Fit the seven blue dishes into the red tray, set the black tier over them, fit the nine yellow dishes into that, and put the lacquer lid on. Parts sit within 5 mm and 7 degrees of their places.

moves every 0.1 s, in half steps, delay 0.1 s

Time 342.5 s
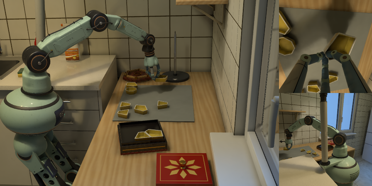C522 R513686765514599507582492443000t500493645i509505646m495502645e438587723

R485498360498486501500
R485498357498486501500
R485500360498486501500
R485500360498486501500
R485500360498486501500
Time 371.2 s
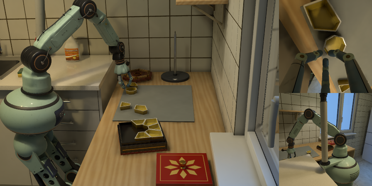C522 R467699773515599501557492418018t500483647i515509646m485509646e422571731

hold
R503500500
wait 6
R500502500
R499506498
R499510498
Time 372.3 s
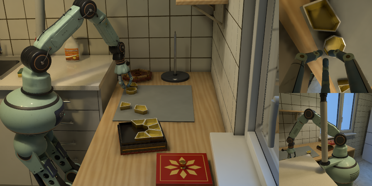C522 R468700773515599501557492418018t500483647i515509646m486509646e422571731

R499512498
R500512500
R500512500
R500512500
R500510500
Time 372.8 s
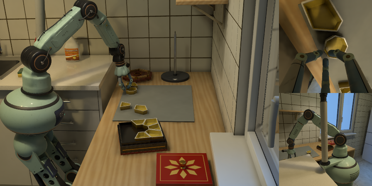C522 R468703773515599501557492418018t500483647i515509646m486509646e423573732

R500510500t500505500i496498500m503498500
R500512500
R500510500t500505500i496498500m503498500
Rt500505500i496497500m503498500
Rt500505500i496497500m503498500
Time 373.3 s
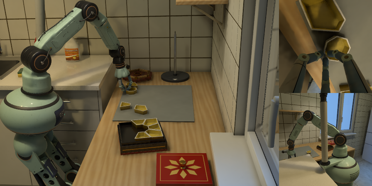C522 R468706773515599501557492418010t500488647i511507646m488507646e424575733

Rt500503500i496497500m504498500
Rt500499499i500500499m504498500
Rt500499499m504498500
Ri500500499m505497500
Rm503498500
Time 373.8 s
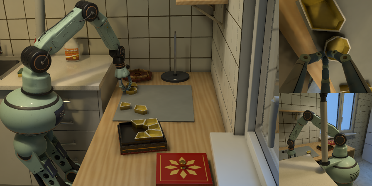C522 R468706773515599501557492418006t500489647i511506647m492505647e424575733

Rt500509496i488493494m511494493
Rt500516491i478488485m520489484
Rt500520488i473485480m525487479
Rt500519488
Rt500519488i474486480m525487479
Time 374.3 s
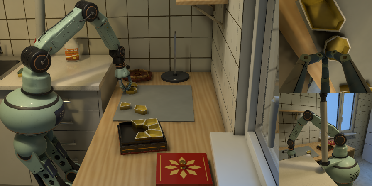C522 R468706773515599501557492418000t500493645i509505646m495502646e424575733

hold
R500496500t500520487i473485478m526486477
R500492500
R500476500m526486478
R500456500
R501440494
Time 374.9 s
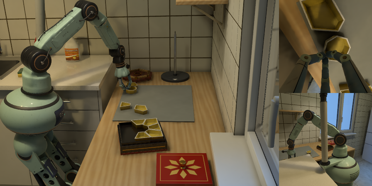C522 R468703773514599501557492418000t500493645i509505646m495502646e423573732

R502432483
R505436458
R509450424
R512468395
R514486372500500500500
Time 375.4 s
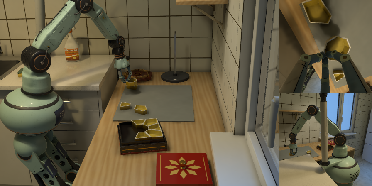C522 R469687764515599501557493419000t500493645i509505646m495502646e418561722

R516496361
R515498359500500500500
R515500359
R516500358
R518500357
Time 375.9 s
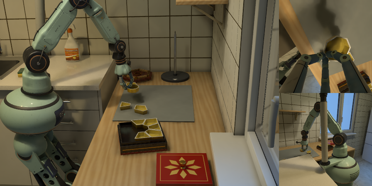C522 R472686727515599503558494419000t500493645i509505646m495502646e419553702

R516500358
R516498358497498500500
R516500358
R517500355
R515500357500500500500
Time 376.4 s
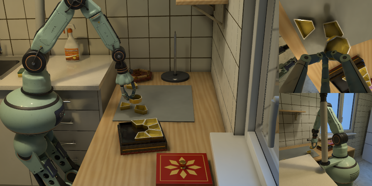C522 R477685688515599503558493419000t500493645i509505646m495502646e420551683

R516500358
R516500358
R516500358497498500500
R516502358
R514504372
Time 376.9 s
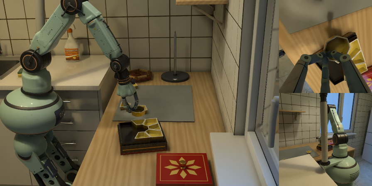C522 R481685649515599503559494419000t500493645i509505646m495502646e422555665

R513506393
R510510421
R504516456
R502514483
R501506494
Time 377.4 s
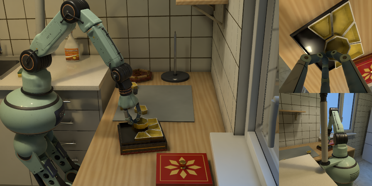C522 R484688624515599503559494420000t500493645i509505646m495502646e424562652

hold
hold
hold
hold
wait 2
R500502500502500499500
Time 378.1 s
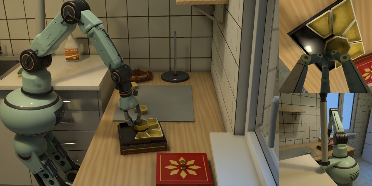C522 R484689623515599502559493420000t500493645i509505646m495502646e425562651

R498506501500500497500
R498510501499502496500
R500512503
R500510503
R500510500
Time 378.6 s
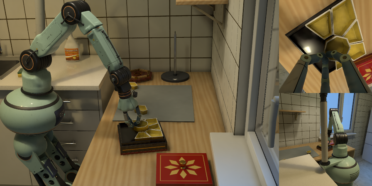C522 R484691623517598502558492419000t500493645i509505646m495502646e425563651

R500510500
R500510500
R500510500
R500510500
R500510500
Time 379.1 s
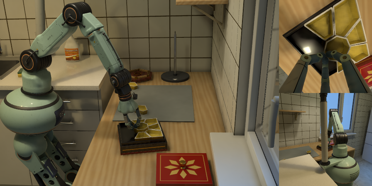C522 R484694623517598502558492419000t500493645i509505646m495502646e426564650

R500510500
R500510500
R500510500
R500508500
hold
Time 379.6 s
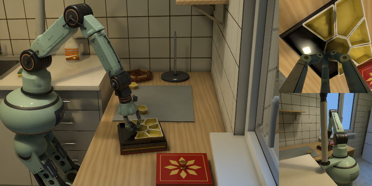C522 R484697623517598502558492419000t500493645i509505646m495502646e428566650

hold
Rt500518489i475486481m524487480
Rt500508495i485492490m513494490
Rt500495500i500500498m497502498
Rt500490502i506504501m491506501
Ri506504501m491506502
Rt500493502i506504502m491507503
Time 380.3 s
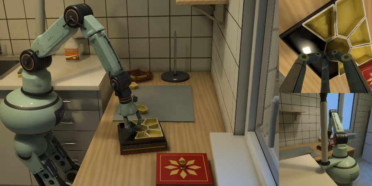C522 R484697623517598502558492419010t500487646i512507646m490505645e428566650

Rt500498500i502501501m496503501
Rm499500500
hold
Rm501499500
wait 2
R500494500
R500484500
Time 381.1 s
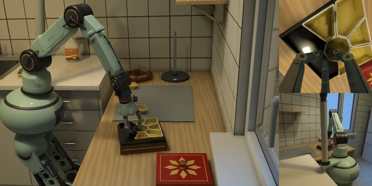C522 R484697623517598502558492419018t500483646i515509647m485508647e428566650

R500468500
R499456506
R497460522
R496474546501500502500
R492486585501502502500
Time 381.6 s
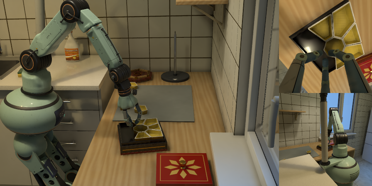C522 R483688627517598502558492419018t500483646i515509647m485508647e424561653

R489494620500504500500
R488500644500506500500
R486500655501506502500
R486500661501506502500
R484500662501506502500
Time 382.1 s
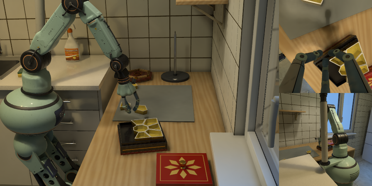C522 R480687662517599501555492417018t500483646i515509647m485508647e422554669

R484500659
R486500661503504500500
R485500663503506500500
R484500662501506502500
R484500662501506502500
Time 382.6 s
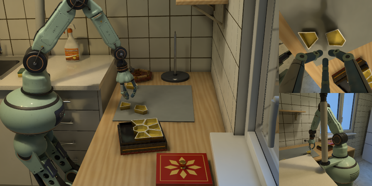C522 R476687706516599500550492414018t500483646i515509647m485508647e421552691

R486502661501506502500
R486502661503506500500
R487502659503506500500
R486502661501506502500
R484506662501506502500
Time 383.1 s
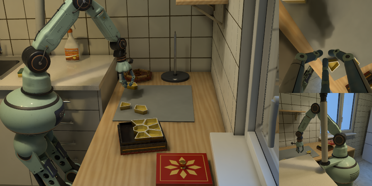C522 R472687750515599499545492411018t500483646i515509647m485508647e420557713

R486520658503506500500
R488536654503506500500
R489548635
R489554610502504499500
R494540568
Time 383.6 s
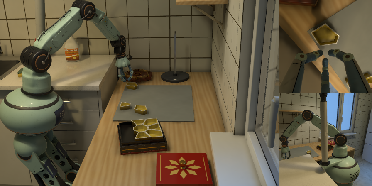C522 R468695790514599498541492409018t500483646i515509647m485508647e419574737

R497524532
R502510509
R501504502
hold
hold
hold
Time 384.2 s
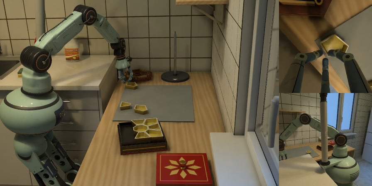C522 R468699797515599499540493409018t500483646i515508647m485508647e419582744

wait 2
R500502500
R500506500
R500510500
R500512500
R499512498
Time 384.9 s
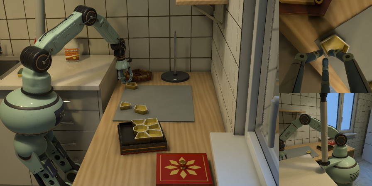C522 R468701797515599499540493409018t500483646i515508647m485508647e420583744

R499510498
R500510500
R501512502
R500512500t500504500i495497499m505497499
R500512500
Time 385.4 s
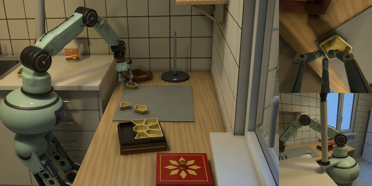C522 R468704797515599499540493409018t500483646i515508647m485508647e420585745

R500510500t500505500i495497500m505498500
R500506500t500505500i496498500m504498500
Rt500505500i496498500m504498500
Rt500505500i500500499m505498500
Rt500499500m505497500
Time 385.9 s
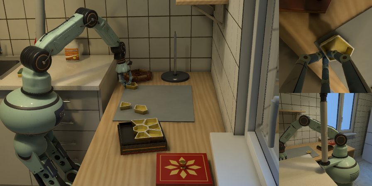C522 R468706797515599499540493409005t500490647i510506647m491505647e421586745

R500500500498500501500t500502499i497498499m502499499
Rt500510494i484491491m512494491
Rt500519489i475486483m522488482
Rt500516491i478488485m520489485
R500494500
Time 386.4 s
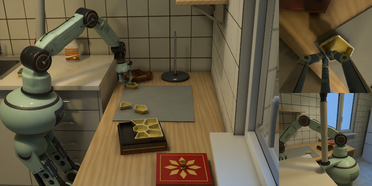C522 R468706797515599498540493409000t500493646i509505646m494503645e421586745

R500484500
R500464500
R500446497i479487485
R500434487500498500500t500516491i478487484m520489485
R502432470500492500500t500518489i475485481m523488482
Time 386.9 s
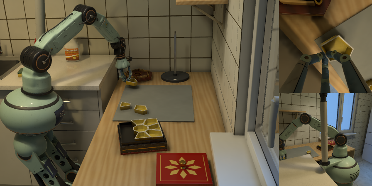C522 R468697796515599499540493409000t500493646i509505646m494502646e419581743

R506442437500484503500t500520487i473484479m525487480
R509460404498476504500t500521486i472483477m526486478
R509478379498470504500
R510490363498464504500
R511498357498462504500
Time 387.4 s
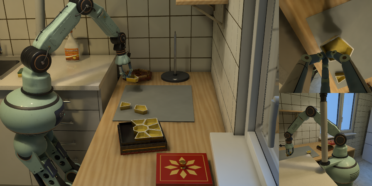C522 R469686773513599501559494419000t500494645i508505646m494502645e418565728

R511500355498464504500
R511500357497464502500
R512498356497462502500
R511498357498462504500
R511500357498462504500
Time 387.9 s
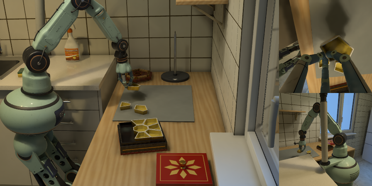C522 R472685734509599504583495444000t500494645i508505646m494502645e420555707

R511500355498462501500i473483478
R511500357498462501500
R511500357498462501500
R512500359500462503500
R512500356500462503500
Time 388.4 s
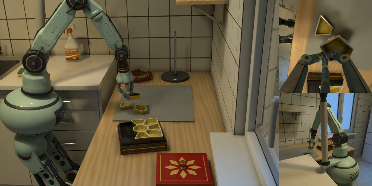C522 R475685695506600508597496477000t500494645i508505646m494502645e421552687

R513500353500462500500
R511500357500462500500
R511500357500462500500
R512500356500462500500
R512502356501460502500
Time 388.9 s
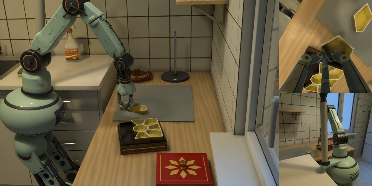C522 R477685655502599511599497512000t500494645i508505646m494502645e423555668

R513502358503462500500
R512502356502462499500
R512500359502462499500
R511502362502464499500
R509506381502470499500
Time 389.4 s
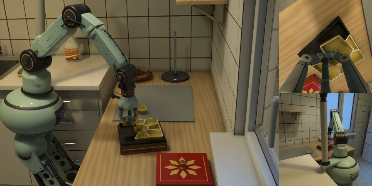C522 R480685617498599514589495546000t500494645i508505646m494502645e426566647

R507510405502476499500
R506514442500484500500
R503516475500492500500
R501510492
R502502499499500498500
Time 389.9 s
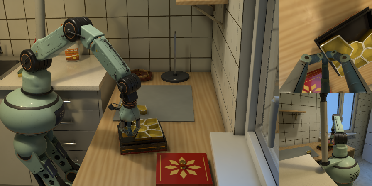C522 R481689599496599516580494559000t500494645i508505646m494502645e428578635

hold
hold
R500500500
hold
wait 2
R500502500503498498500
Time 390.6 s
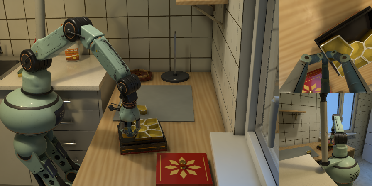C522 R481689599497599515580494559000t500494645i508505646m494502645e428578635

R499506498505496496500
R499510498
R500512500502498499500
R500512500
R500512500
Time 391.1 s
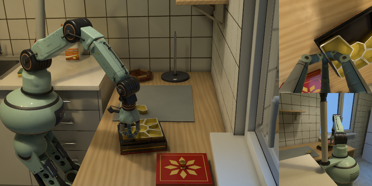C522 R481691599498599517579491561000t500494645i508505646m494502645e428579634

R500512500
R500510500
R500510500
R500510500
R500512500
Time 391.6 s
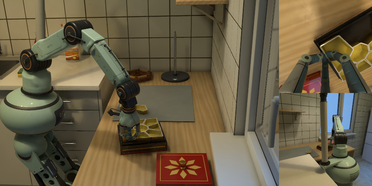C522 R481694598498598517579491561000t500494645i508505646m494502645e429581633

R500510500
R500506500
hold
hold
Rt500511494i485491491m514492491
Rt500499500i499500500m501500500
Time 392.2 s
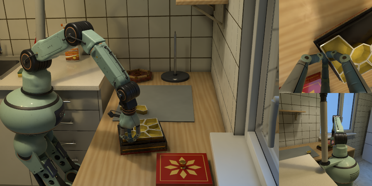C522 R481696598498598517579491561000t500494645i508505646m494502645e429582633

Rt500498500i502501500m498501500
R500502500t500496500i503502500m496502500
Rt500494500i505503499m493504500
Rt500492501i505503499m493504501
Rt500492501i503501500m494505501
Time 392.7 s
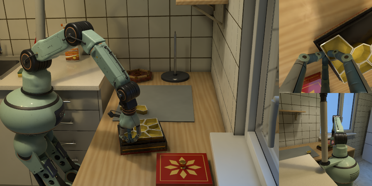C522 R481696598498598517579491561010t500488645i513508647m490505645e429582633

Rt500493501i501500500m495504501
Rt500497500m495504501
Rt500501500m496503502
Rm496503502
hold
hold
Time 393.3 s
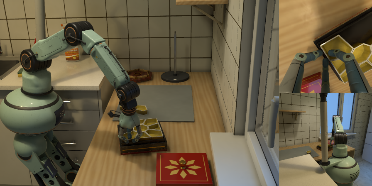C522 R481696598498598517579491561018t500483646i515508646m485509646e429582633

R500494500m497502502
R501486502
R500470503m500500501
R498458507m502499499
R498462527497498500500
R496476556497494500500m502499499
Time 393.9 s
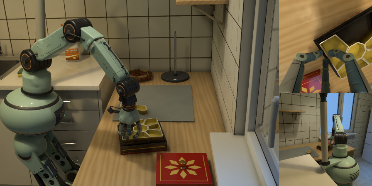C522 R481690599499599517579491561020t500483646i515508646m483510648e428578634

R494488596494490499500
R490496630491488502500m501499500
R485498653490486500500
R486498661490484500500
R487498662491484502500
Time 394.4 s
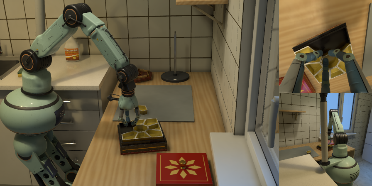C522 R479687627498599510573495568018t500483646i515508646m485509647e426564652

R487500662491486502500
R487500665491484502500
R487500665491484502500
R485500663491486502500
R485504663491484505500
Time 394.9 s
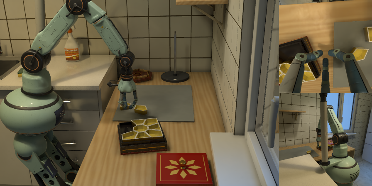C522 R475687672496600499562503579018t500483646i515508646m485508647e425555677

R487520659491484505500
R488538657492486503500
R490550637494488502500
R491552609494490502500
R494540571497494502500
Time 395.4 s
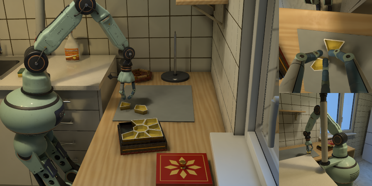C522 R472693714494599489550513585018t500483646i515508646m486508647e428561701

R497524535501496502500
R500510510
hold
hold
hold
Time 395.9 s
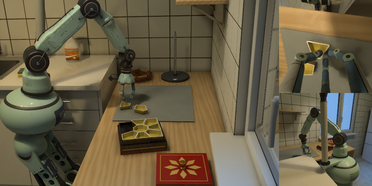C522 R471699724493599487547514587018t500483646i515508646m486508647e431566708

hold
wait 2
R500502500
R499508498
R499512498
R497512500
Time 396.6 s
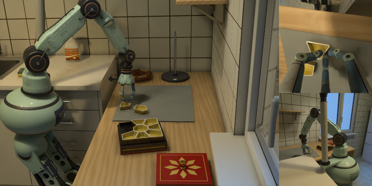C522 R471700723493599488547514587018t500483646i515508646m486508647e431567708

R497510500
R500510500
R500512500
R500512500
R500512500t500504500i496498500m504497500
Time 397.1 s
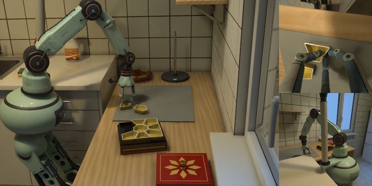C522 R470704723493599488547514587018t500483646i515508646m486508647e433569709

R500512500
R500508500t500504500i496498500m505497500
Rt500504500i496498500m505497500
Rt500504500i496498500m505497500
Rt500499500i496498500m501500499
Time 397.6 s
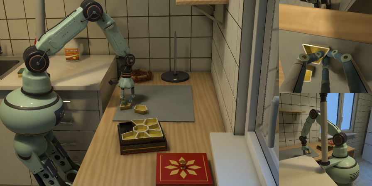C522 R470706723493599488547514587007t500488647i510506647m491505647e434570709

Rt500499500i495497500m500500499
Ri495497500
Rt500504498i495497497m505497497
Rt500513493i486491489m516490490
Rt500521488i477486480m525485481
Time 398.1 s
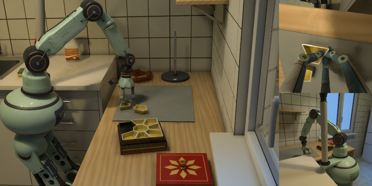C522 R470706723493599488547514587003t500488646i506504647m492505646e434570709

Rt500523486i474485477m526485478
Rt500521487
Ri475485478m525485479
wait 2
R500494500
R500486500
